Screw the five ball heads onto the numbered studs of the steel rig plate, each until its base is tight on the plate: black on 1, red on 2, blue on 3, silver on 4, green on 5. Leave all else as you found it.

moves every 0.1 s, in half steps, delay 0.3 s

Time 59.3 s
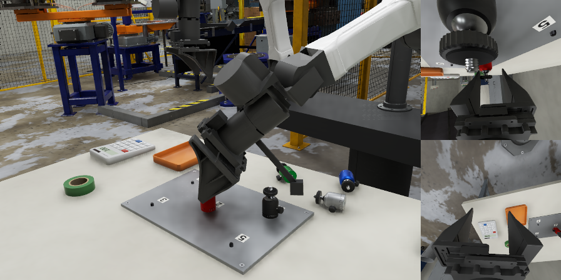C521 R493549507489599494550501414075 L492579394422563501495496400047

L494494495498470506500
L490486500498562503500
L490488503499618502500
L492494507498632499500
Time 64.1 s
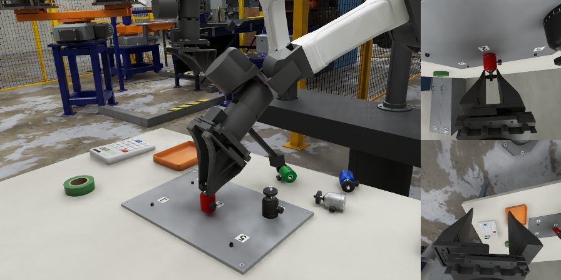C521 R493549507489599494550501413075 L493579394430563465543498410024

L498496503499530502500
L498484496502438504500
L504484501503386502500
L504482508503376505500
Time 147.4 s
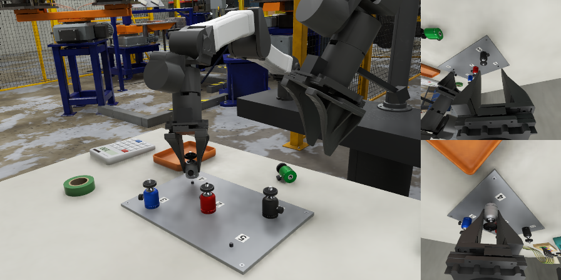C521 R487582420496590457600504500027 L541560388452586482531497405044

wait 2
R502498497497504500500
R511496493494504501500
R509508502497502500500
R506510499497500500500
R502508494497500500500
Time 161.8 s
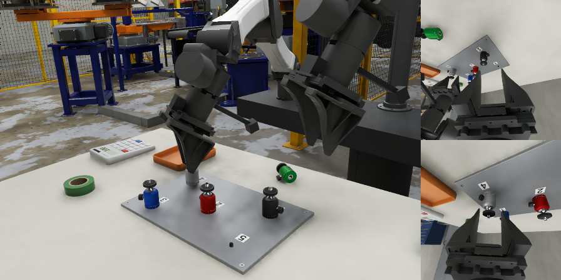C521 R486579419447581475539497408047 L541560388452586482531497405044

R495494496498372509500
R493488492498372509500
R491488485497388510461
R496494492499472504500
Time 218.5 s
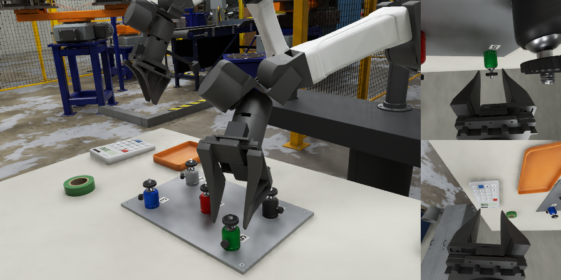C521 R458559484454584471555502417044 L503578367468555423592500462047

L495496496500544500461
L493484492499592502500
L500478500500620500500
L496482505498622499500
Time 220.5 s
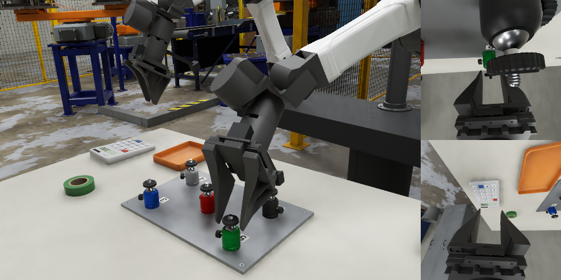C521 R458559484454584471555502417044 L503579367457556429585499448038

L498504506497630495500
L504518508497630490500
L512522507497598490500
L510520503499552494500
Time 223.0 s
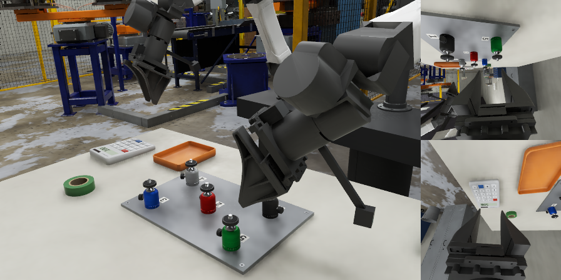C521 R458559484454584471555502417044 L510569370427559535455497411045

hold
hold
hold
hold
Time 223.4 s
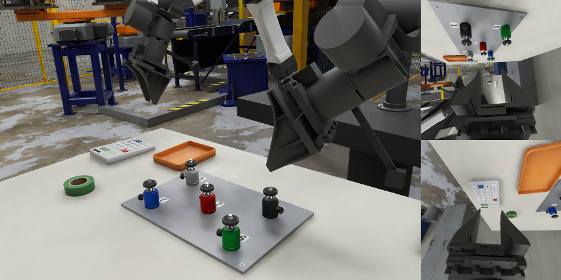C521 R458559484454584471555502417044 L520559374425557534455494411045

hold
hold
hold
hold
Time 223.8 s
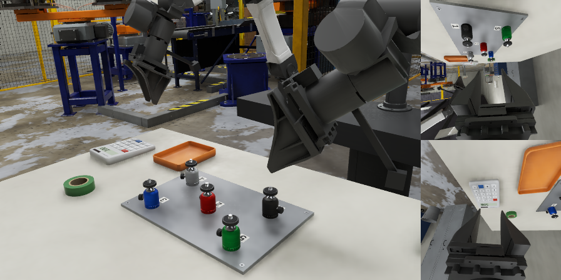C521 R458559484454584471555502417044 L520559374425557534455495411045

hold
hold
hold
hold
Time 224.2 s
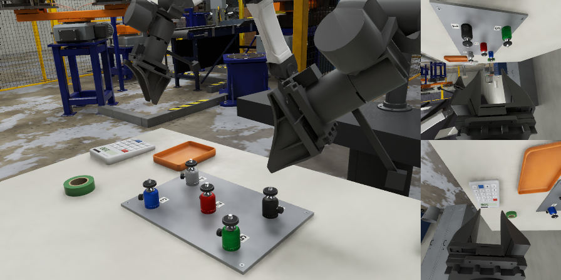C521 R458559484454584471555502417044 L520559374425557534455495411045

done
